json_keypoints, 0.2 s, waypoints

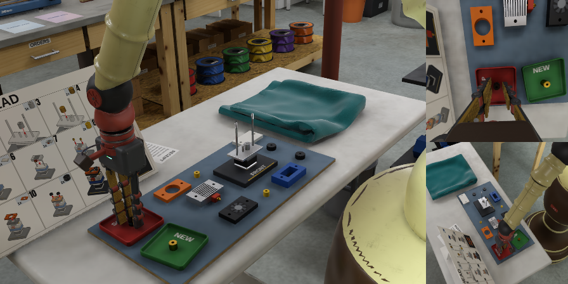R 637 10 38, 0 0 -100, -99 12 0, 27. Camera 4 551 631, 53 -70 -47, -81 -58 -6
{"arm": {"points": [637.1, 10.8, 157.5, 660.3, 7.5, 37.5, 613.9, 13.1, 37.5]}}

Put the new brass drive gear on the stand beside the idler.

{"arm": {"points": [629.8, 11.3, 174.5, 653.1, 7.9, 54.5, 606.6, 13.5, 54.5]}}
